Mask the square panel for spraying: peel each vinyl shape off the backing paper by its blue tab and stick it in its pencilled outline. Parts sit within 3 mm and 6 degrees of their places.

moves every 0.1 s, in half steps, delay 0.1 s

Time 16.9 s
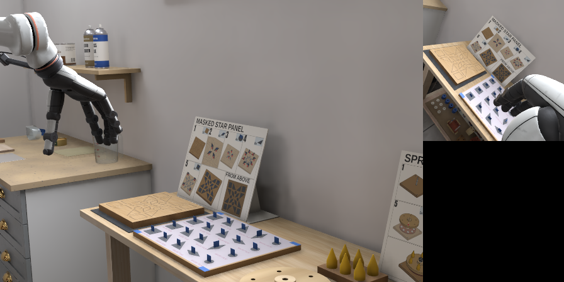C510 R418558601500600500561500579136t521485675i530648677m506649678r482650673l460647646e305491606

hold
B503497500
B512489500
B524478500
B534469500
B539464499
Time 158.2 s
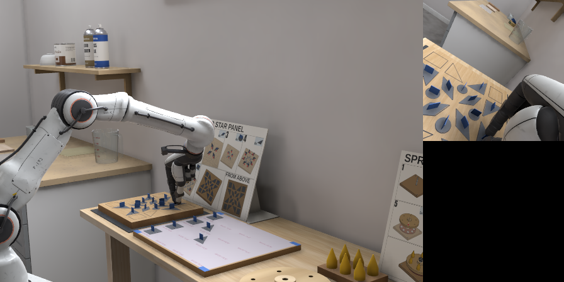C510 R468629730495600509457490590000t521555676i523578678m509564589r485560580l469560572e408542639

R500488497t500494500m500499510r501496506l501497508
R500484497500502500500t501498500r500498507l500499505
R502472489500512500500t501501501m499501505r500500506l500500504
R504464474500526500500m500500503r500501505l500500502
R512464447501540498500t500501500m500500503r500500503l501500502
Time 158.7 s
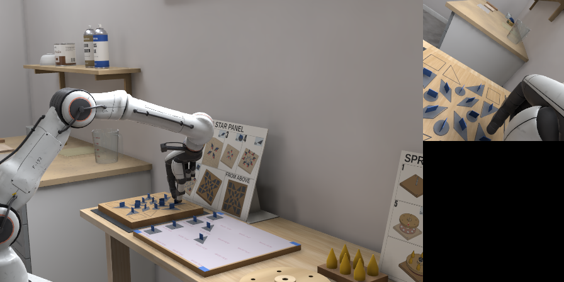C510 R469626729495600508461490591004t521548676i522584678m509563601r486557590l469557581e407540638

R517474419500548500500m500500503r500500503l501500502
R522484398500554500500m500500502l501500502
R526494390500554500500m500499502l500499502
R527498386500552500500l500499501
R527500386498554499500
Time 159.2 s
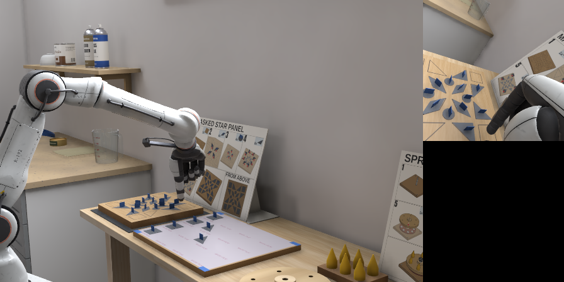C510 R474620708499599510505490599003t522549676i522584678m509562605r486557594l470556584e391527622

R526498387498554499500
R526498387498552499500
R527500386498552499500
R528504384496554499500
R526510387496554499500
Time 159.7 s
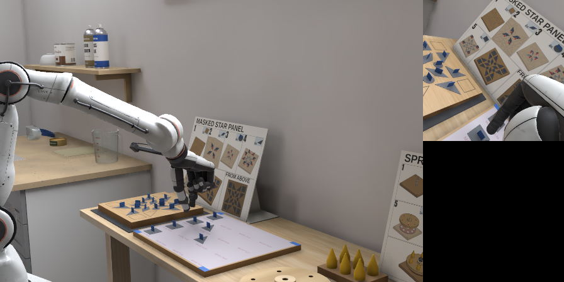C510 R482621677504599511553488584003t522549676i522584678m509562605r486557594l469556584e375521610

R526518390496554499500
R524522402496550499500
R521522420497544497500
R514518446497530497500
R509512468496516499500
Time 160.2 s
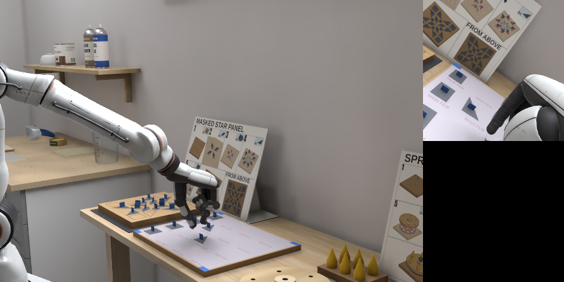C510 R489625649508599508586489550003t522549676i522584678m509562605r486557594l469556584e365520607

R505506485
R501502496497502500500
hold
hold
R500508500498500499500t500502500i500497500
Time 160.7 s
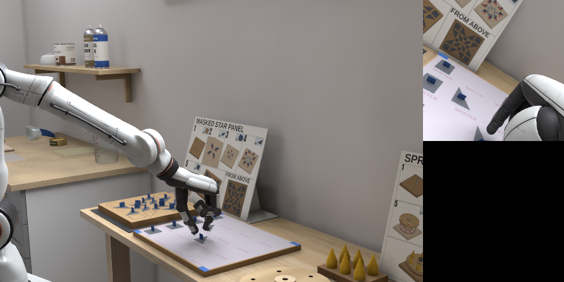C510 R490627645509599506590489543003t522549676i522584678m509562605r486557594l469556584e365520607

R500518500t500504500i501495500
R500520500498500499500t500504500i501494500
R500512500t500504500i501494500
Rt499504500i500494500
Rt499504500
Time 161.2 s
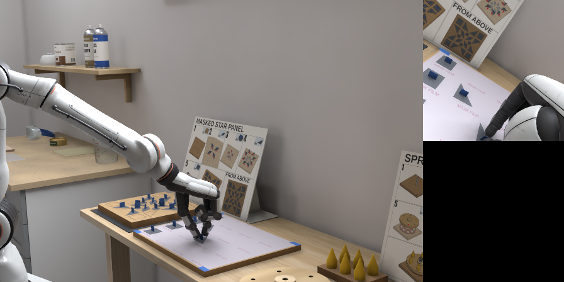C510 R490631645510599505590489543000t522553676i523578679m509562605r486557594l469556584e367520607

R498500499t500504500
Rt501500500i500497499
Rt500503499i501493498m500500499r500500499l501500499
Rt501507497i502489496m500500496r500500496l501501496
R499498502t501510497i502488496m500499495
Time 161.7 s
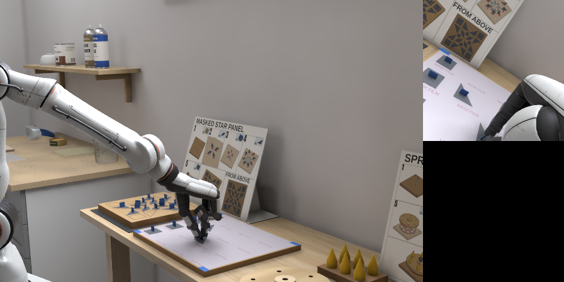C510 R490631645510599505589489543000t521556677i523575679m509562605r486557594l470556584e367520607

R499494502i502490497m500500495r500500496l501501496
R500488500501498498500t501510497m500500495r500500496l501501497
R499482502501496498500m500500496r500500496l501501497
R490470512500486500500m500500496r500501496l500501497
R478460529499474502500m500500496r500501496l500500497
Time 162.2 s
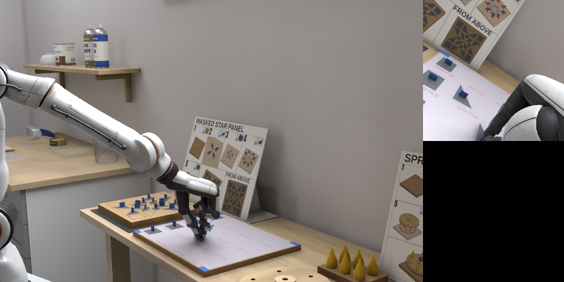C510 R490629645510599505589488544000t521556677i524573678m509561597r486557587l470558578e366520607

R462460557500462500500m500500496r500501496l500501497
R444468584502456501500m500500496r499501496l500501497
R432484600502452501500
R427494606502450501500m500502498r499502498l500501498
R427498606503452503500
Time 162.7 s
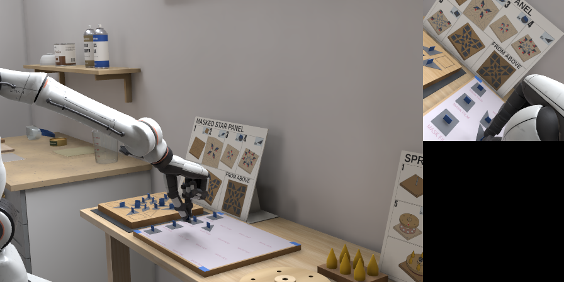C510 R478621662508599508568489572000t521556677i524573678m509562591r486558581l469559573e362520606

R427498606503452503500
R428498605503452503500m500501499r500502499
R426500608503452503500
R426498608503452503500
R426500608503452503500
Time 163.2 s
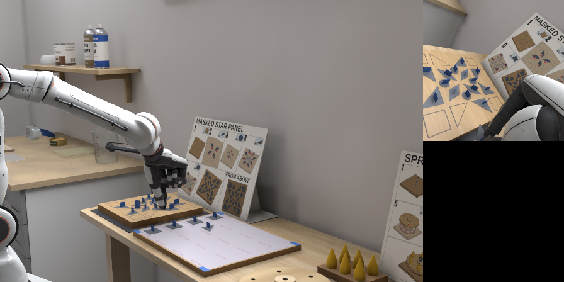C510 R459620691504599510531490595000t521556677i524573678m509564589r486561580l469560572e366520609

R426500608503452503500
R427502606505452504500
R427504606505452504500
R430508603503454503500
R436512593503456503500
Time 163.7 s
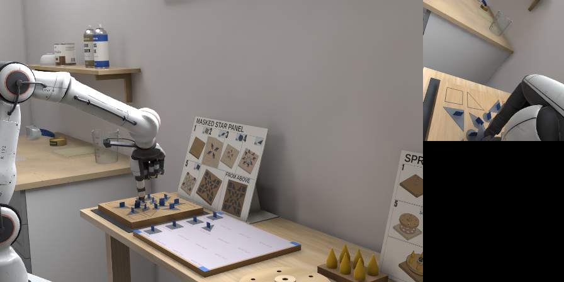C510 R439621720498599510486490599000t521556677i524573678m509564589r486561579l469560572e376522619

R448512576503460503500
R466510552503472503500
R478506531503486503500
R488502514503494503500
hold
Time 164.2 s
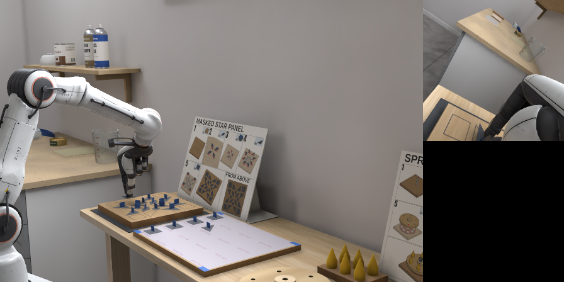C510 R427623738495599509458490590000t521556677i524573678m509564589r486561579l469560572e384527632

hold
hold
hold
hold
R501498496
hold
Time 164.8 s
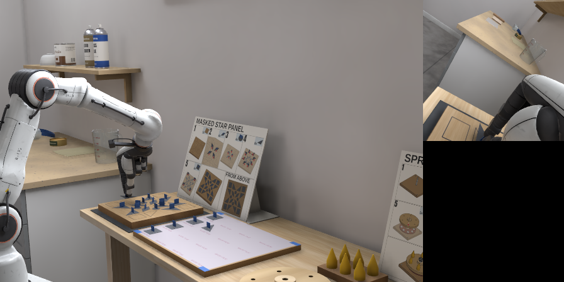C510 R427624739494599510457488589000t521556677i524573678m509564589r486561579l469560572e385528633

hold
hold
R498506499497502497500
R499516502495504496500t502511496i501492497
R497518503495504496500
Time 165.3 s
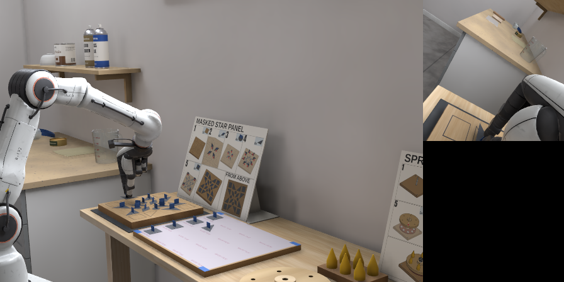C510 R427625739495599509458490590000t521556677i524573678m509564589r486561579l469560572e385528633

R497514500
R498510499500502497500
R500508497
R500504497500500500500i500495498
R500504497
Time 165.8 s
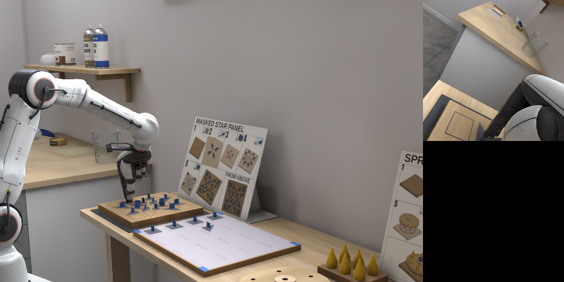C510 R427629739497600507459492591000t522554677i524571678m509564589r486561579l469560572e384528634

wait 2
R500504497t501506498i500498499
Rt500500501i500501500
Rt500499500
Rt500499500i499502501
Rt500499499i499504501
R501500496t500498499i499505501
Rt501492499i498516502m500498506r500497504l501498505
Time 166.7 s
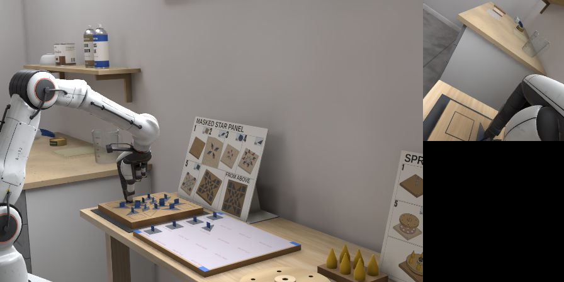C510 R427629739496600507459492591000t521551677i524571678m509564589r486561579l469560572e385528634

Ri499512499m500497510r500496505l500498504
R500496497t500497500i498514499m500497507r500497509l501497508
R500492497t499502500i499504499m500498506r500499507l500499505
R498488499t500504501i500501501m500499505r500500506l500500504
R500484497i500498500m500500503r500500503l500500502
